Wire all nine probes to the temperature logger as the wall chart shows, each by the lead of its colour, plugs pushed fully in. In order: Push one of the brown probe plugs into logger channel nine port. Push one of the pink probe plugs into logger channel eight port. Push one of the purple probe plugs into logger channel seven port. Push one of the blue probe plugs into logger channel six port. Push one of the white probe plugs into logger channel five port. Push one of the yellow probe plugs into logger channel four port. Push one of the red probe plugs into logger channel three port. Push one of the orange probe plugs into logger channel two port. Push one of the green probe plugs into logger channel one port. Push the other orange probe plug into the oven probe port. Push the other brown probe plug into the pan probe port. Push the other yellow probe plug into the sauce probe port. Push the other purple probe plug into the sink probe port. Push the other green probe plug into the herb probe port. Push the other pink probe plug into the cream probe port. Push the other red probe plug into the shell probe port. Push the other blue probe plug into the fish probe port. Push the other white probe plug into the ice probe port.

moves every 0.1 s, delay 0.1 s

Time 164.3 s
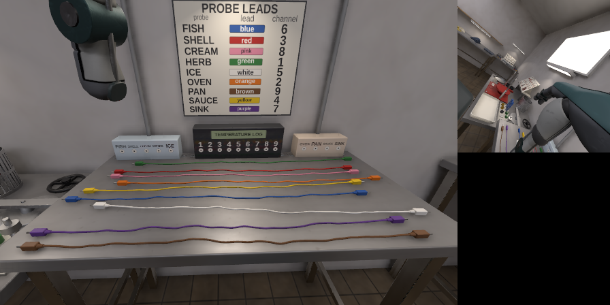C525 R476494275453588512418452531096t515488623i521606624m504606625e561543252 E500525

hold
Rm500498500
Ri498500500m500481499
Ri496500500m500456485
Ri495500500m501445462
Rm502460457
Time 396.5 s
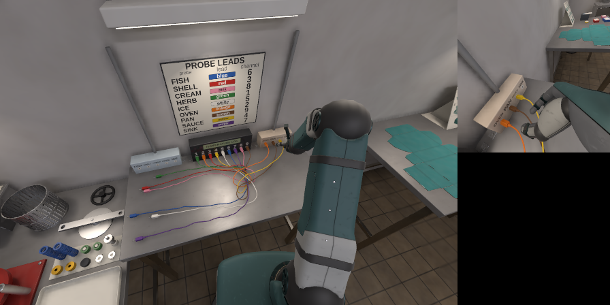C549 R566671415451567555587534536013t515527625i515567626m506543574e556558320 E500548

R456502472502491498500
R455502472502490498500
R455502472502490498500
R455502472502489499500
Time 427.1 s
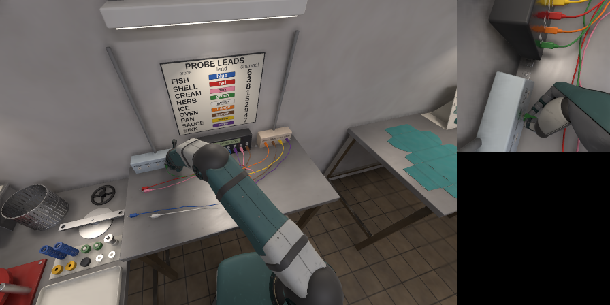C549 R418692398419546535553583514000t515537623i516558626m506545562e491590321 E500548

hold
hold
Rt506528487
Rt505521491i505473488
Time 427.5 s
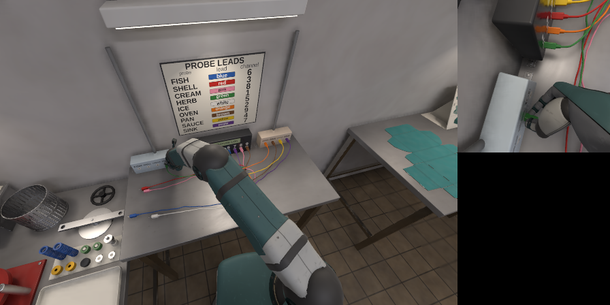C549 R418692399419546535553583514000t513538623i516559626m506545562e491591321 E500548

R498499502t502507498i502490497
R499500501t500499500i500501500
R500500501t500497500i500503500
R500500501500500500500t500495500i499504500
Rt501493500i499505499m500499505
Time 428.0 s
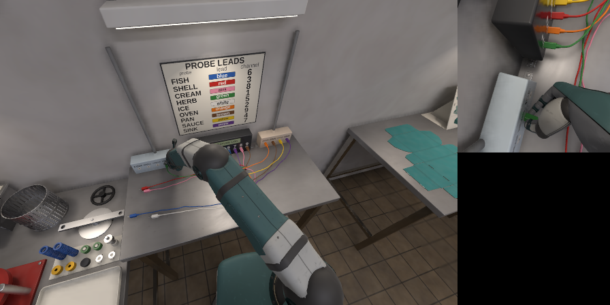C549 R418692399418545536553584515002t513536623i516562626m506545562e491590321 E500548

Rt501494501i499503499m500499504
R502499499t502494501i500503499m500499507
R508494495501499500500i500501500m500500503
R514488492503497499500m500500502
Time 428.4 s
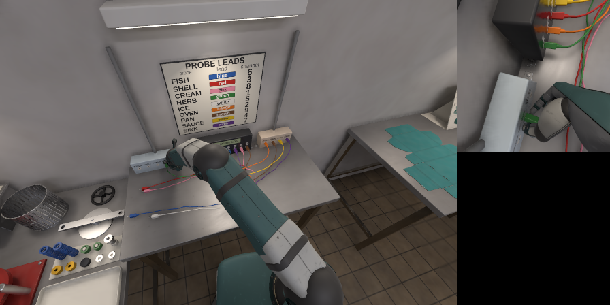C549 R418692399418546536553583515011t514529624i515566625m506544567e491590320 E500548

R512486491506493498500m500500502
R507486491508489498500
R504486491509487497500m500500502
R504486491510487497500m500500502
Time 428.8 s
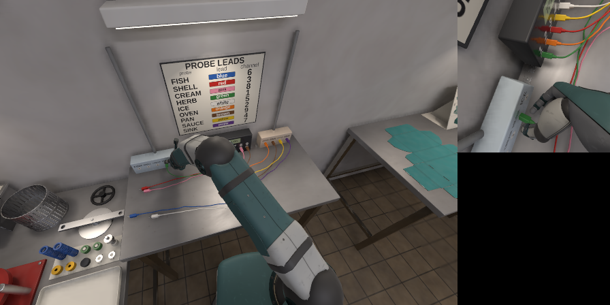C549 R423686395416544531552581527013t515527624i515567626m507543570e494581318 E500548

R503485491511486497500m500500502
R503485491511486496500m500500502
R502487491511487496500m500500502
R501488491511487496500
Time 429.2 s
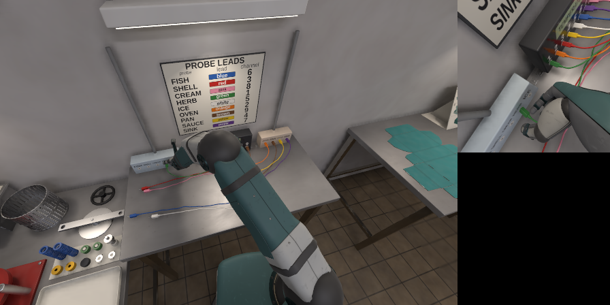C549 R424680391413545520549571550013t515527624i515567626m507543572e497574316 E500548

R500491490512487496500
R499493490512487496500
R498496490512487495500
R497499490512487495500
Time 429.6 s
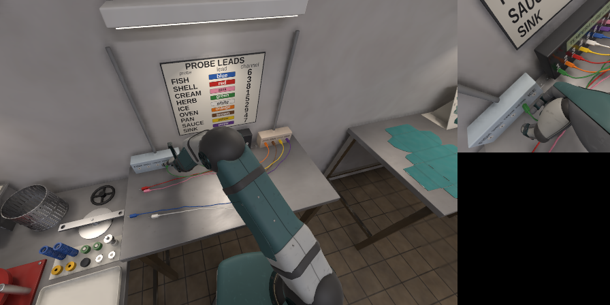C549 R425675386413548511541558571013t515527624i515567626m507543574e498570313 E500548

R495502489511488495500
R494504489512488495500
R494507489512488495500
R493509489512488495500
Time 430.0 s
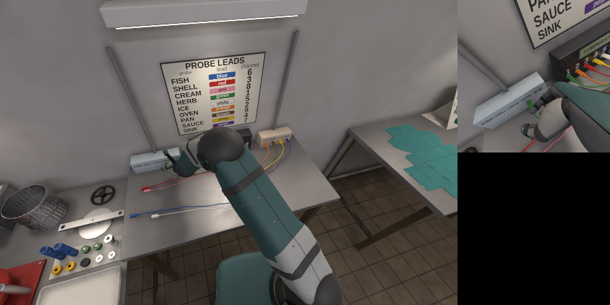C549 R423676382415553504529540587013t515527624i515567626m507543574e497570312 E500548

R492510489512488495500
R492510489513489495500
R492510488513489495500
R492510488513489495500
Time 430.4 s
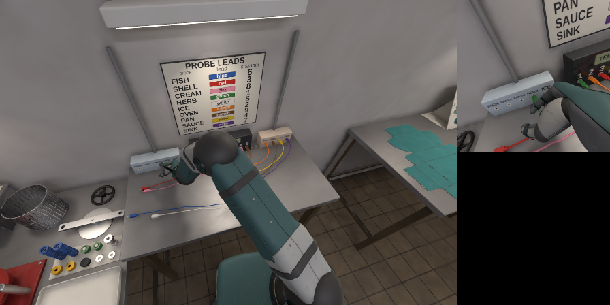C549 R420681377420559500515521597013t515527624i515567626m507543574e494573313 E500548

R493510489512490495500
R493509490511491496500
R493508490509492497500
R494508490507494497500
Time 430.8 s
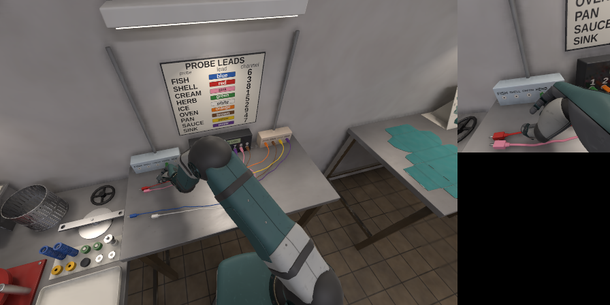C549 R417685372424565499500501600013t515527624i515567626m507543574e491577313 E500548

R494508491504496499500
R495508492502498500500
hold
R499501498500500500500
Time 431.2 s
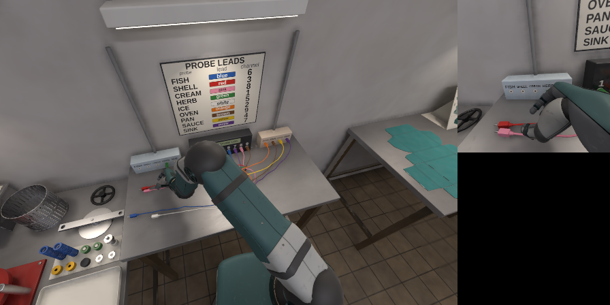C549 R415689368426567499493494600013t515527624i515567626m507543574e489580312 E500548

hold
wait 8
R500499500
hold
hold
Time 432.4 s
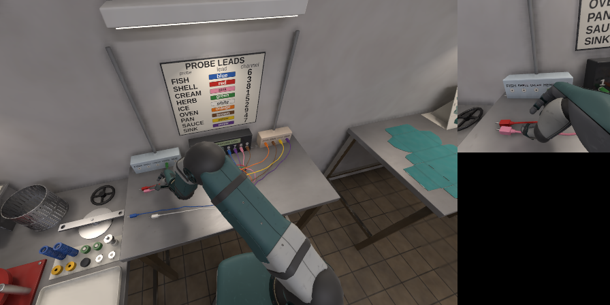C549 R415689368426567498493494600013t515527624i515567626m507543574e488580312 E500548

hold
R491507496499498498500
R482514492497497497500
R481518491497497497500
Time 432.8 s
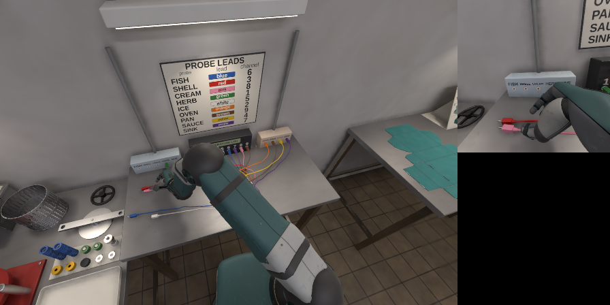C549 R412691366427569496491496599013t515527624i515567626m507543574e487581312 E500548

R485518493498497497500
R491517495
R497514499499500500500
R497508502
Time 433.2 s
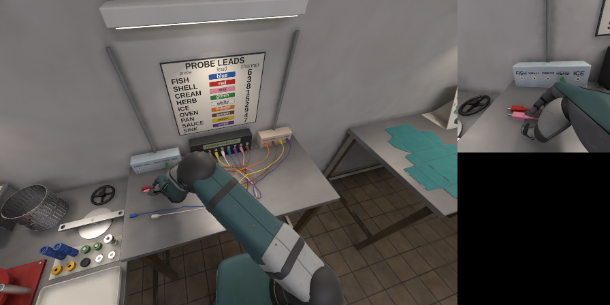C549 R406699363430571492487499599013t515527624i515567626m507543574e483588311 E500548

R496503504
R494502504i500501500
R493502504
R493502502500499499500
